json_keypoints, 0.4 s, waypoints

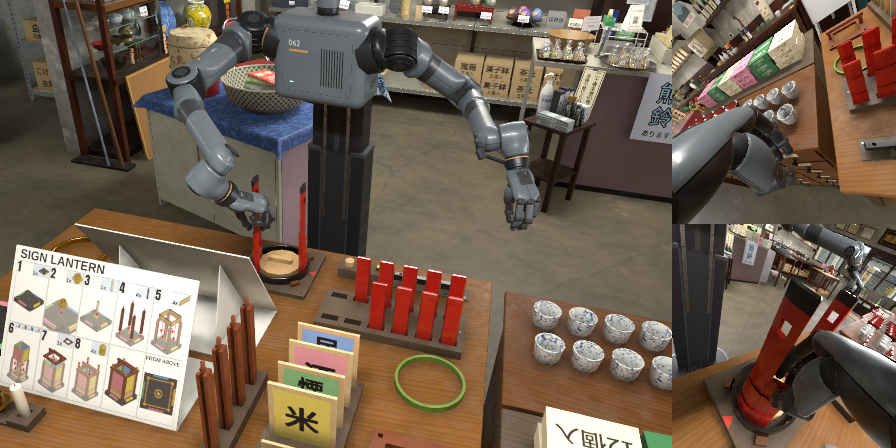R 492 -15 161, -24 -6 -97, -57 82 9, 17, tips 17 30 123, 25 64 125, 6 63 125, -13 40 64. L 271 619 206, -1 0 -100, -82 -57 0, 17, tips 17 -30 123, 25 -63 125, 6 -63 125, -13 -40 67. Base. Camera 1619 616 938, -81 -29 -51, -36 93 4
{"right": {"points": [521.1, -8.3, 277.6, 503.0, -30.2, 159.6, 481.9, -0.1, 163.0], "thumb": [16.6, 29.7, 123.2], "index": [25.0, 63.5, 124.7], "middle": [5.6, 62.8, 124.7], "ring": [-13.1, 40.0, 63.8]}, "left": {"points": [271.3, 618.9, 326.0, 255.5, 608.6, 206.1, 285.6, 629.5, 206.0], "thumb": [16.9, -30.0, 123.1], "index": [25.0, -63.2, 124.8], "middle": [5.6, -63.2, 124.7], "ring": [-13.1, -39.9, 66.5]}, "base": [0.0, 0.0, 0.000]}

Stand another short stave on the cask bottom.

{"right": {"points": [522.3, -8.0, 282.6, 504.0, -29.8, 164.6, 483.1, 0.1, 168.0], "thumb": [16.6, 30.2, 123.1], "index": [25.4, 64.2, 125.3], "middle": [5.6, 63.0, 124.7], "ring": [-13.2, 40.0, 66.8]}, "left": {"points": [277.2, 612.6, 325.8, 259.9, 601.3, 205.9, 292.8, 624.1, 205.7], "thumb": [16.9, -27.0, 124.0], "index": [25.0, -66.2, 124.8], "middle": [5.6, -66.2, 124.7], "ring": [-13.1, -39.9, 66.6]}, "base": [0.0, 0.0, 0.001]}
